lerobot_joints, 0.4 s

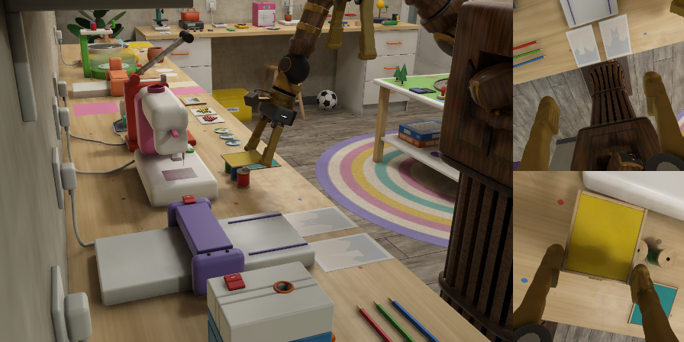R joints 133 13 -2 110 53 2 -68, 514 -306 82, 40 1 -92, 3 -100 0, 80. L joints 150 -13 35 69 -8 -79 38, 457 -27 363, 0 0 -100, 0 -100 0, 100. Torso joints 341. Camera 906 747 497, -32 -87 -38, -94 34 1
{"right_j1.pos": 133.4, "right_j2.pos": 13.5, "right_j3.pos": -2.2, "right_j4.pos": 109.9, "right_j5.pos": 52.9, "right_j6.pos": 2.2, "right_j7.pos": -67.8, "right_grip.pos": 80, "left_j1.pos": 150.2, "left_j2.pos": -12.9, "left_j3.pos": 34.7, "left_j4.pos": 69.3, "left_j5.pos": -8.1, "left_j6.pos": -78.6, "left_j7.pos": 37.7, "left_grip.pos": 100, "t1.pos": 340.7}

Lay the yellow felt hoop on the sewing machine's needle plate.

{"right_j1.pos": 126.6, "right_j2.pos": 3.0, "right_j3.pos": -10.0, "right_j4.pos": 96.2, "right_j5.pos": 56.2, "right_j6.pos": -10.6, "right_j7.pos": -61.1, "right_grip.pos": 74, "left_j1.pos": 150.2, "left_j2.pos": -12.9, "left_j3.pos": 34.8, "left_j4.pos": 69.3, "left_j5.pos": -8.0, "left_j6.pos": -78.7, "left_j7.pos": 37.7, "left_grip.pos": 100, "t1.pos": 340.7}
